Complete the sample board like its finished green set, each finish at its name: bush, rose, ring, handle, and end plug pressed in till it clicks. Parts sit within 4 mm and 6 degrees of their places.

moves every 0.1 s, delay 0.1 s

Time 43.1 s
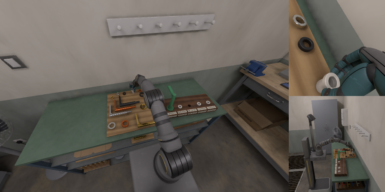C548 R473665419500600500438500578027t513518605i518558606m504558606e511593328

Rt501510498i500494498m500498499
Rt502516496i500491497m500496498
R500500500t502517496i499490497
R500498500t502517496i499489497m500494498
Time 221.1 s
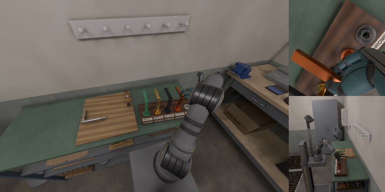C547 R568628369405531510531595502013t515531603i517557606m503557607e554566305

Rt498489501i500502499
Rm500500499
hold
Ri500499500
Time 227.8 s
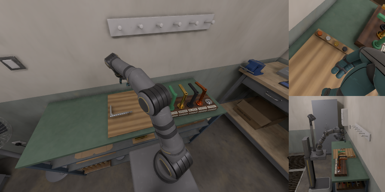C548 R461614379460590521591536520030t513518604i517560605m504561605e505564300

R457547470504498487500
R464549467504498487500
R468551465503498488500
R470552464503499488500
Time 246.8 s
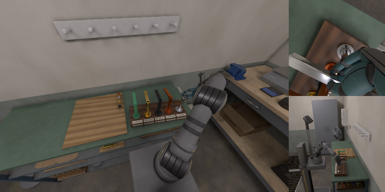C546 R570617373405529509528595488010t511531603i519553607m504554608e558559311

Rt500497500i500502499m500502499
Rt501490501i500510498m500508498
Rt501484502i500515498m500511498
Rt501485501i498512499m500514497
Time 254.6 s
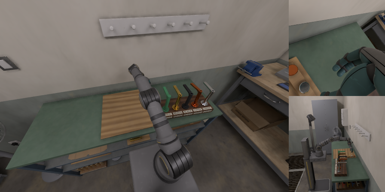C547 R502643410494600498588506546042t512512604i518567605m503566606e507585322

R497531503
R499518501
hold
R500503500500500500500
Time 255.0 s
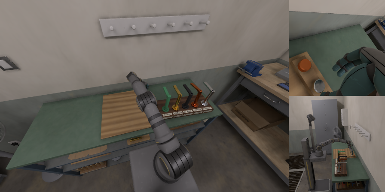C547 R500655411500600500587500549042t512512604i518567605m503566606e504592323

hold
R501500500
R501499500
hold
hold
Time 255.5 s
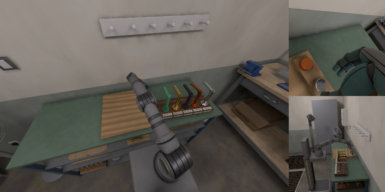C547 R500656411500600500587500549042t512512604i518567605m503566606e504592324

R501499500
hold
R501499500
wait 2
R501507500t501505500i500495500m500494499
R501515500
R501521500i500495500m500494500
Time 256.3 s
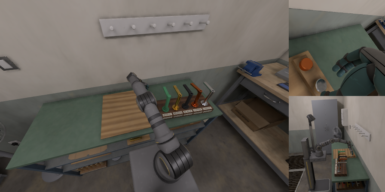C547 R500657411500600500587500549037t513514604i518565605m503563605e504592324

R501521500t500503500i500495500m500495500
R501517500t500503500i500495500m500495500
R501511500t500503500i500495500m500495500
R501506500t500503500i500495500m500495500
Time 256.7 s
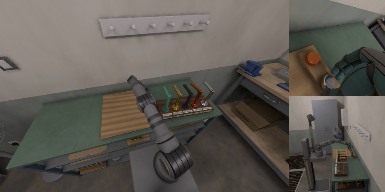C547 R500663411500600500587500549027t513518604i517559605m503557605e504595324

Rt500503500i500495500m500495500
Rt500503500i500495500m500495500
Rt500501500i500499500m500497500
Rt500505499i500496499m500499499
Rt501512497i500492497m500497498
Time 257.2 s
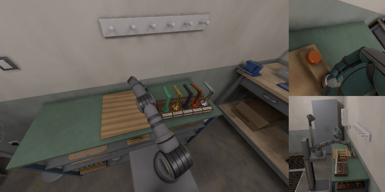C547 R500664411500600500587500549021t513520604i518555606m503552606e504596325

Rt501516495i500489496m500495497
R500498500t501512497i500492497m500496498
R500488500t500509498i499494498
R502475500
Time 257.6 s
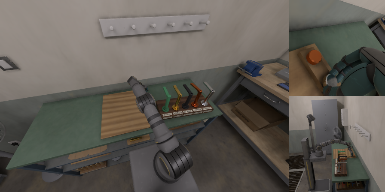C547 R500664411500600500587500549018t513522604i518554605m503552605e504596325

R511462499500501500500m501497499
R524454498500502500500
R539455496500503500500
R551459495500504500500
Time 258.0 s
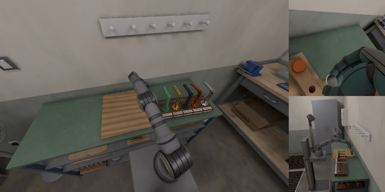C547 R505652411500600500588500548018t513522604i517554605m504552605e505590323

R558463494499504500500t501511497i500492498
R562466493499504500500t501513497i500491498m500496499
R562467493500504500500t501514496i500490497m500495498
R562467493500505500500
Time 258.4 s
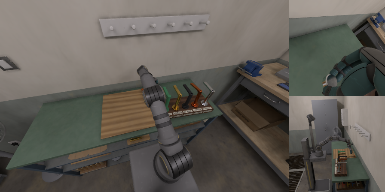C547 R523640409500600500590500544018t513522604i518553605m504552605e512578320

R562467493500505500500t501514496
R562467494499505500500
R562467494500504500500t500509498i499494498m500497499
R562466494500504499500
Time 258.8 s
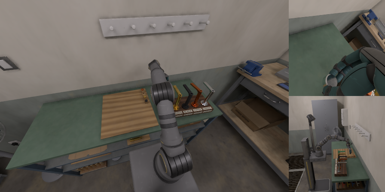C547 R544629407499600500592501539018t513522604i518553605m504552605e520571317

R562467493500504499500
R562467493500505500500
R562469492500505500500
R563470489500505500500
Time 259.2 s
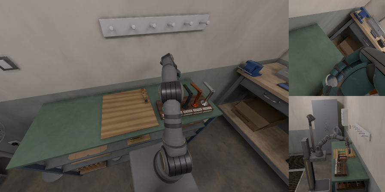C547 R564619405500600500594500534018t513522604i517553605m503552605e528568315

R563476484500505500500
R563483477500505500500
R561492470500506499500
R559498465500506499500
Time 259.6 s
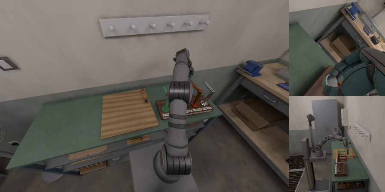C548 R585607401499600500596501529018t513522604i517553605m503552605e535563317

R558500463500506499500
R559500463500505500500
R560499465500505500500e524496489
R561498467500504500500e526499492
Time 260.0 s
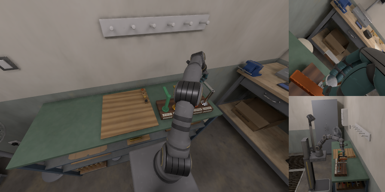C548 R604607390500600500597500522018t513522604i517553605m503552605e541560312

R559499469500504500500
R554502473500504500500
R539509480
R524515488
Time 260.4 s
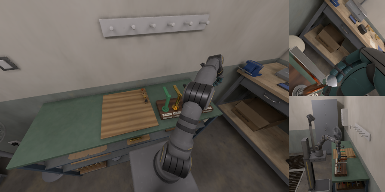C548 R623608380500600500598500518018t513522604i517553605m503552605e549560310

R510514495
hold
hold
hold
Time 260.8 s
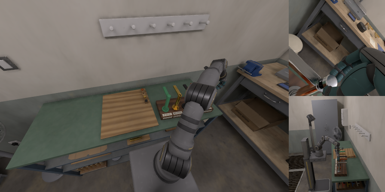C548 R627612377500600500599500517018t513522604i517553605m503552605e552561310

hold
hold
hold
R499500500
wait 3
R500503501499500500500
R501505502498500501500
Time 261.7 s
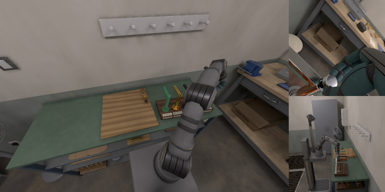C548 R627612377500600500599500517018t513522604i517553605m503552605e551561310

R501506502
R501506501t501510498
R500505501
R499505500
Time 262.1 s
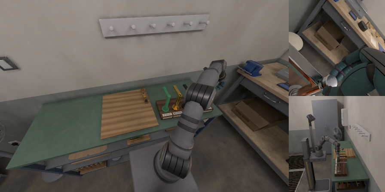C548 R628614378499600498599501517018t513521604i517553605m503552605e552562311

R499506500
R500506500
R500506500
R500505500
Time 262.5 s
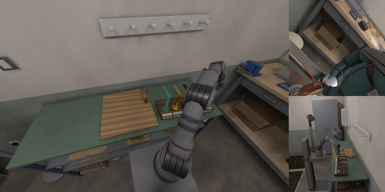C548 R627616378499600498599501517018t513522604i517554605m503552605e552562312

R500504500
R499504501
Rt501512497i500493498
Rt502513496i500492498m500496498
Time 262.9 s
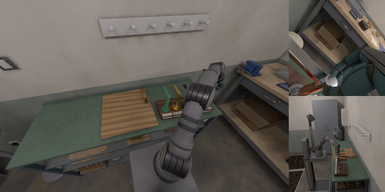C548 R628617378499600498599501517018t513522604i517553605m503552605e552562312

R500501499498500500500t502515495i500491497m500495498
R500499498497500500500t502515496
R501498498t501514496
R500497499
R500497499499499500500t500509498i499494499m501497499
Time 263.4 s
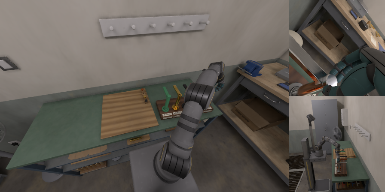C548 R628617377499600496599501517018t514522604i518553605m503552605e552563312

R500496500500498500500
Rt501511497i499493498
Rt501513496i500491497m500496498
Rt501515496i500490497m500495498
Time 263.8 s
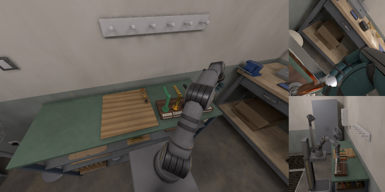C548 R628616377499600496598502519019t514522604i517554606m504552605e552563312

hold
Rt501516496i499489497m500493498
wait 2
R500498498500499500500
R500499498500498500500
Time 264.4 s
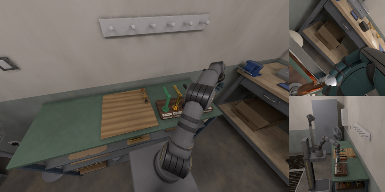C548 R628616377499600496598501519018t514522604i518553606m503551606e552562312

R500500498
R500501499
hold
Rt500517495
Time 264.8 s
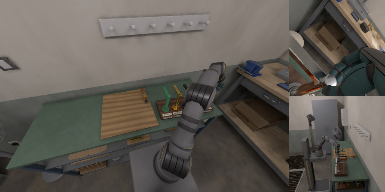C548 R628616377500600496598501521017t514522604i518553606m503551606e552562311

Rt499512497i499492498m501496498
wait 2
Rt500506499i500496499m500498499
Rt500501500i501500500m499500500
Rt500499500i500501500m499501500
Rt500499500i500502500m500502500
Rt500498500i500502500m500502500
Rt500497500i500503500m500503500
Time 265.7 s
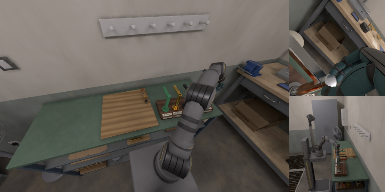C548 R628617377499600496598501521021t514520605i518555606m503553606e552562311

Rt499492500i500509499m500511500
Rt499491500i500511500m500513500
Rt499495500i500508500
Ri500504500
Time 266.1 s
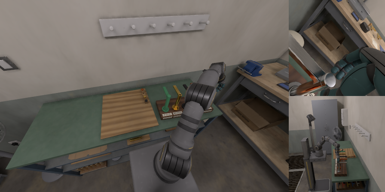C548 R628617377499600496598501521036t513513605i518563606m503562606e552562311

hold
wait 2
R499498501
R499495501
R499490501
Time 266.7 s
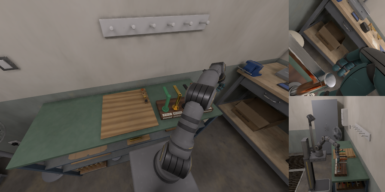C548 R628617377499600496598501521043t513512605i518567606m503567606e552562311

R498482501
R494473503500499500500
R483472507500496500500
R467478514500492500500
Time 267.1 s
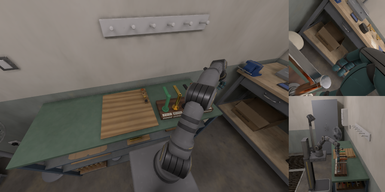C548 R627612377499600496598501521043t513512605i518567606m503567606e552562311

R452486520500489501500
R442492525500487501500
R437494527500486502500
R435495528500485501500
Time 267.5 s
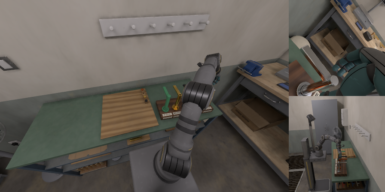C548 R614606383499600496595502531043t513512605i518567606m503567606e547558309

R435496528500485502500
R435498528500485502500
R435500527500485502500
R435503526500484502500
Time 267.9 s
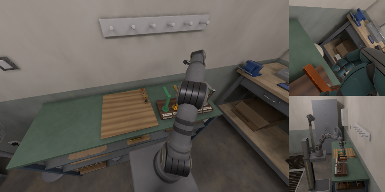C548 R593604392499600496588503547043t513512605i518567606m503567606e540556307

R435507526500484501500
R436510525501483501500
R436514525501483501500
R437518524501481501500
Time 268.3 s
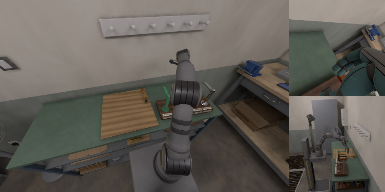C548 R571606401498600496578504562043t513512605i518567606m503567606e535555308

R437522523501480501500
R438525522501479500500
R439528521501479500500
R441532520502479500500
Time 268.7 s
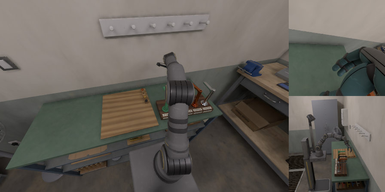C547 R550617406499600496562504578043t513512605i518567606m503567606e531561308

R442534519502480500500
R443536518502480501500
R443536518501480501500
R443536518501479501500
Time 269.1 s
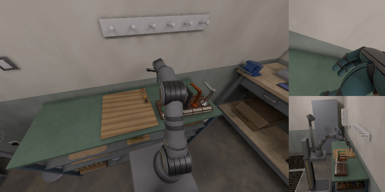C547 R531628413500600498543502590043t513512605i518567606m503567606e527565312

R443536518501480500500
R443536518502480500500
R445537517502480500500
R451538516502482500500
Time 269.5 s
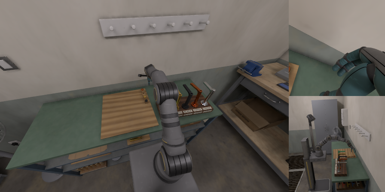C547 R512640419500600498520502598043t513512605i518567606m503567606e523572319

R462537512501486500500
R476533508501491501500
R489525504
hold
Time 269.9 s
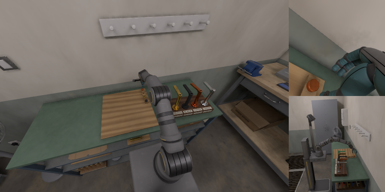C547 R498652423501600499503501600043t513512605i518567606m503567606e519582324

R499506500
hold
hold
hold
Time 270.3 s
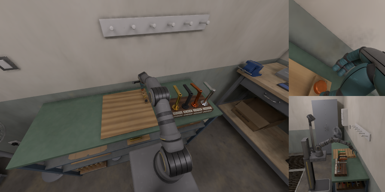C547 R497656424500600500501500600043t513512605i518567606m503567606e519584325

R501499500
hold
R502499500
R502499500
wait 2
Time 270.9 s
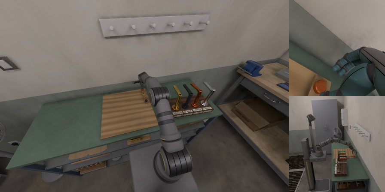C547 R497656424500600500501500600043t513512605i518567606m503567606e519584325

hold
R501507500t500507500i500495500m500494500
R501515500
R501521500i500494500m500494500
R501521500t500505500i500494500m500494500
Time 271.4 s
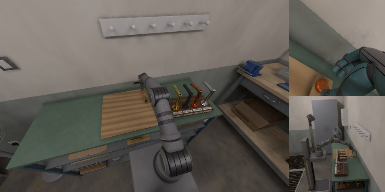C547 R497659424500600500501500600033t513517605i518563606m503562606e519585326

R501516500t500505500i500493500m500494500
R501512500t500505500i500493500m500494500
Rt500505500i500493500m500494500
Rt500500499i500497500m500494500
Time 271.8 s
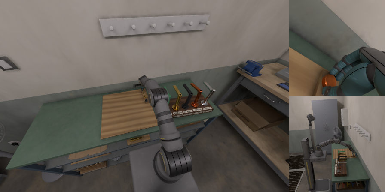C547 R497664424500600500501500600021t513521605i518556606m503555606e519588327

Ri500499499m500494499
Rt500506499i499495499m500498499
R500501499t501513498i499491498m501498499
Rt501516496i499490497m501498498
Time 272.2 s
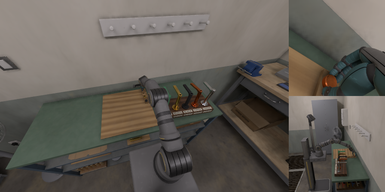C547 R497664424500600500501500600019t513521605i518554606m503552606e518588327

Rt501517495i500489496m500496498
R500499500t501517495i499488496m500495498
R501489500t502518495i499487496m500494498
R502476500500501500500
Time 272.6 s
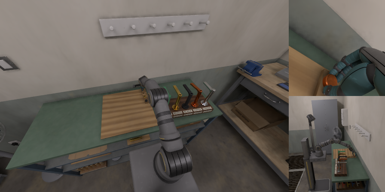C547 R497664423500600500501500600017t512523605i518554606m503552605e518588327

R510461497500504500500e508478491
R520452493500508500500
R534451488500513500500
R545455484500517500500
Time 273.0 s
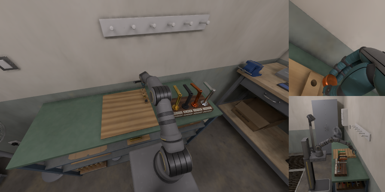C547 R501652422500600500507500600017t513523605i518554606m503552605e520582324

R552459482500520500500
R555461481499522499500
R555461481499522499500
R556461481499522500500
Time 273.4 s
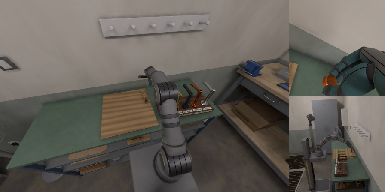C547 R517638416500600500529500596017t513523605i518554606m503552605e523570317

R556462480499522500500
R557463479499522500500
R557466478499522499500
R557468477500523499500
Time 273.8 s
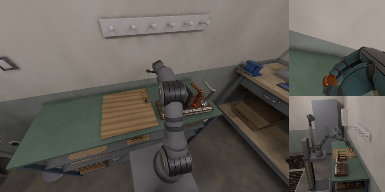C547 R536626410500600500552500586017t513523605i518554606m503552605e526563310

R558472475500523500500
R559475473500522500500
R560478472499521500500
R560481470499521499500
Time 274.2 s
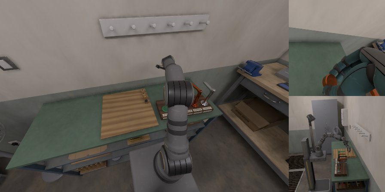C547 R555617401500600500572500570017t513523605i518554606m503552605e529559305

R560485469499521499500
R559488467499520500500
R560492466500520500500
R560494465500519500500
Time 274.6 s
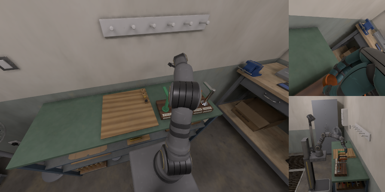C547 R575612391500600499586500551017t513523605i518554606m503552605e533556301

R559496465500519499500
R558496465499519499500
R556499466499519500500
R551503469500518500500
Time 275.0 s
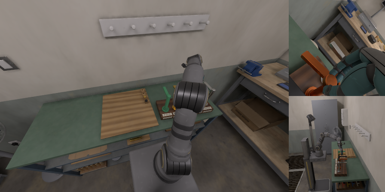C548 R594607382500600499595500531017t513523605i518554606m503552605e536551301

R537510478500513500500
R522516487
R509514495
hold
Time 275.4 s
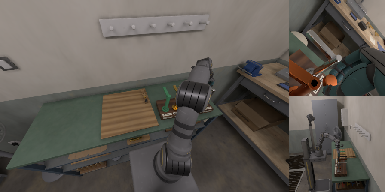C548 R606610375500600499598501517017t513523605i518554606m503552605e539552302

hold
Rt501518495
R500500500
hold
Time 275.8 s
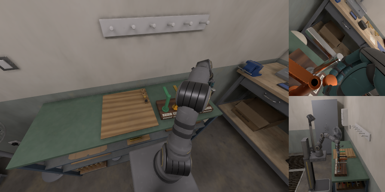C548 R606612374500600499599500517017t513523605i518554606m503552605e539552302

R499500502499500499500
R498501504498500498500
R496502507497500497500
R495503508497500497500
